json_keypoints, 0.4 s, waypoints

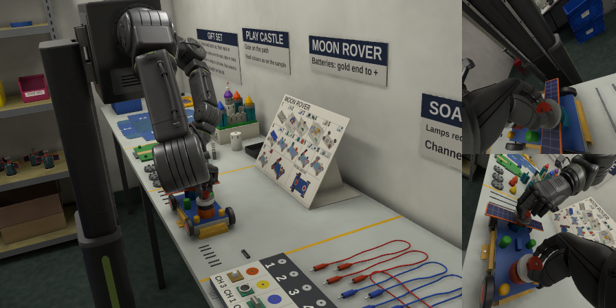R 190 -71 919, 0 0 -100, 66 75 0, 23, tips 13 22 104, 20 58 105, 4 58 105, -8 36 47, -18 35 43. L 192 64 918, 0 0 -100, 88 48 0, 19, tips 24 -23 104, 20 -57 105, 3 -54 105, -9 -35 47, -18 -35 43. Base. Camera -120 -1171 1451, 32 88 -35, 92 -38 -9
{"right": {"points": [189.6, -70.7, 1039.0, 175.7, -87.3, 919.0, 204.2, -54.7, 919.0], "thumb": [13.4, 21.8, 104.2], "index": [20.2, 58.0, 105.0], "middle": [4.0, 57.6, 104.8], "ring": [-8.5, 36.0, 46.7], "little": [-18.2, 35.2, 42.5]}, "left": {"points": [192.3, 64.3, 1037.9, 209.5, 73.1, 917.8, 174.8, 54.3, 917.9], "thumb": [23.7, -23.3, 103.8], "index": [19.8, -56.6, 105.2], "middle": [3.5, -54.1, 104.6], "ring": [-8.6, -35.1, 47.3], "little": [-18.1, -34.7, 43.1]}, "base": [0.0, 0.0, 0.000]}

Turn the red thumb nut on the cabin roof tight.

{"right": {"points": [190.2, -70.7, 1039.0, 174.6, -89.6, 919.1, 206.7, -52.9, 919.0], "thumb": [13.2, 18.8, 104.5], "index": [20.9, 60.3, 105.0], "middle": [3.6, 60.9, 105.0], "ring": [-8.9, 35.6, 47.0], "little": [-17.6, 34.5, 43.1]}, "left": {"points": [191.9, 64.4, 1038.3, 208.9, 77.8, 918.2, 174.4, 49.8, 918.4], "thumb": [24.8, -20.6, 104.1], "index": [19.7, -59.1, 105.5], "middle": [3.5, -56.3, 104.9], "ring": [-8.0, -34.7, 47.6], "little": [-17.5, -34.1, 42.7]}, "base": [0.1, -0.8, 0.000]}
